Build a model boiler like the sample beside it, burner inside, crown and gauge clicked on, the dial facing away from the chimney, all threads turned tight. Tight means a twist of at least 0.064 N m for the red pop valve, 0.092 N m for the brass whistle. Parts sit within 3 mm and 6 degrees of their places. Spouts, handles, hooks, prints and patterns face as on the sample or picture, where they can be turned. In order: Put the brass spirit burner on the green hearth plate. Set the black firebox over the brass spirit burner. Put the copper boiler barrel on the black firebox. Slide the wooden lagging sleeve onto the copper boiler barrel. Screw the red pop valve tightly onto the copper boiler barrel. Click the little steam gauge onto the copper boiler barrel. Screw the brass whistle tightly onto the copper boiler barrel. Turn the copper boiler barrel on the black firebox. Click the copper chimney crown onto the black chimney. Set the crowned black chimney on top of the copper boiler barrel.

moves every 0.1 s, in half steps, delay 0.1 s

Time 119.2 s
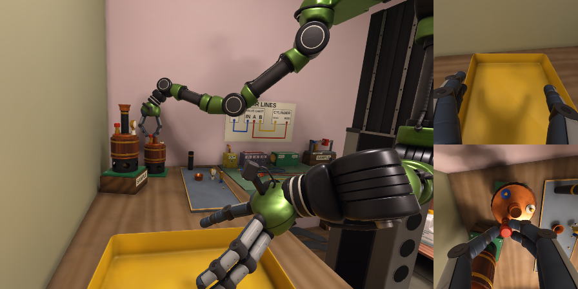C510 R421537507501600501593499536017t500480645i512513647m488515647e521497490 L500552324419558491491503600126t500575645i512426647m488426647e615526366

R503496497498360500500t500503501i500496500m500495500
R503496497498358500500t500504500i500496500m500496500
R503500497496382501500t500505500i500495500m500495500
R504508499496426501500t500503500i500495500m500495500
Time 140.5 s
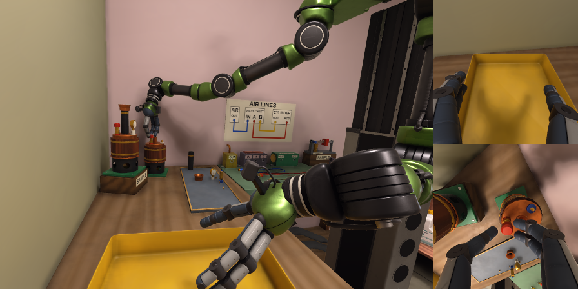C510 R422537505500600500516500599026t500478646i512521646m488521646e507476497 L500553324419558491491503600126t500575645i512426647m488426647e615526366

hold
hold
R502498500
R502498501498500500500t500505499i500497500m500497500
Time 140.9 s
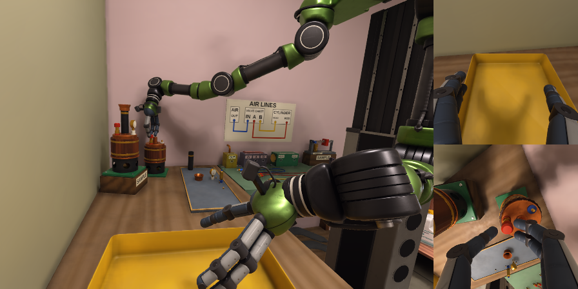C510 R422537505500600500513500599026t500478646i512521646m488521646e507475497 L501552324419557491491503600126t500575645i512426647m488426647e615526366

R502498501t500506499i500496500m500496500
R504500501i500496500
R504502499t500504500i500496500m500496500
R504502499500508500500t500504500i500496500m500496500
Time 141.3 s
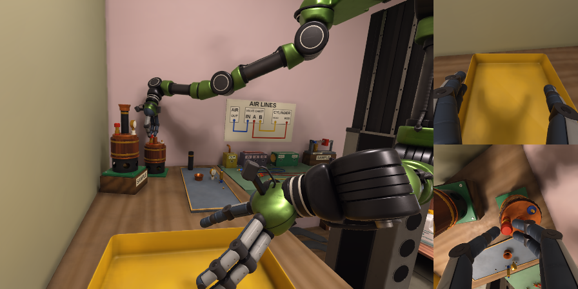C510 R422537506500600500513500599018t500483645i512518646m488518646e507474498 L500553324419558491491503600126t500575645i512426647m488426647e615526366

R503502497502544500500t500499500i500496500m500496500
R503504497502586500500t500498500i500496500m500496500
R503506497500618500500t500501500i500501500m500501500
R503502497499630502500t500504499i500500499m500499500
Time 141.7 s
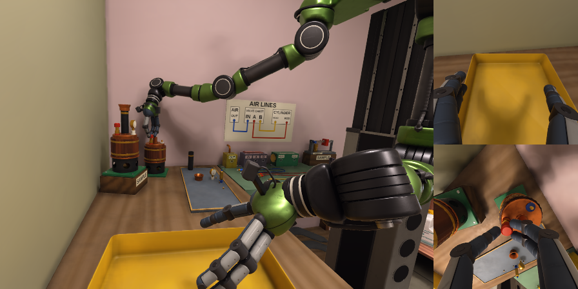C510 R422538506501600501533499595015t500483645i512515646m488515647e510481497 L500553324419558491491503600126t500575645i512426647m488426647e615526366

R503496497499598502500t500502500i500501500m500501500
R502488500500552502500t500499500
R501488498500494502500t500497500i500502500m500503500
R501490498500450502500t500496500i500503500m500504500
